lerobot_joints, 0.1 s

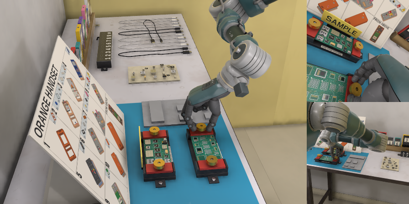R joints 53 30 -87 118 18 -99 100, 447 -15 46, 0 0 -100, 96 -29 0, 24, tips 16 26 125, 23 64 125, 6 67 125, -10 43 56, -22 42 51. Torso joints 707. Base. Camera 631 740 616, -7 -84 -54, -100 9 -2
{"j1.pos": 53.4, "j2.pos": 29.9, "j3.pos": -86.8, "j4.pos": 117.9, "j5.pos": 18.3, "j6.pos": -98.8, "j7.pos": 100.2, "grip.pos": 25, "thumb_x.pos": 15.9, "thumb_y.pos": 26.3, "thumb_z.pos": 124.6, "index_x.pos": 23.1, "index_y.pos": 64.4, "index_z.pos": 124.7, "middle_x.pos": 6.0, "middle_y.pos": 67.0, "middle_z.pos": 125.4, "ring_x.pos": -10.1, "ring_y.pos": 43.4, "ring_z.pos": 55.7, "little_x.pos": -21.8, "little_y.pos": 41.8, "little_z.pos": 50.6, "t1.pos": 706.6, "forward.pos": 0.0, "left.pos": 0.0, "turn_left.pos": 0.0}

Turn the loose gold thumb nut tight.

{"j1.pos": 58.9, "j2.pos": 40.0, "j3.pos": -92.4, "j4.pos": 121.2, "j5.pos": 21.6, "j6.pos": -72.0, "j7.pos": 76.6, "grip.pos": 33, "thumb_x.pos": 14.9, "thumb_y.pos": 22.5, "thumb_z.pos": 124.7, "index_x.pos": 23.1, "index_y.pos": 69.4, "index_z.pos": 125.7, "middle_x.pos": 6.0, "middle_y.pos": 69.7, "middle_z.pos": 125.3, "ring_x.pos": -10.1, "ring_y.pos": 39.4, "ring_z.pos": 60.8, "little_x.pos": -21.8, "little_y.pos": 40.8, "little_z.pos": 53.6, "t1.pos": 707.9, "forward.pos": -0.1, "left.pos": 0.1, "turn_left.pos": 0.0}
